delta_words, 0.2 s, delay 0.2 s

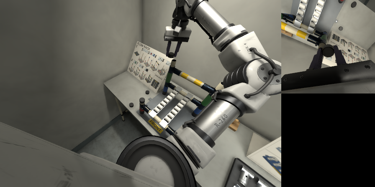R 170 258 498, -1 100 0, -99 -1 12, 33. Base. Camera 620, 0 77 64, 100 0 0

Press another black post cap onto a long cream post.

R right 32 down 21 away 11 ccw 5 close 10 B500500500
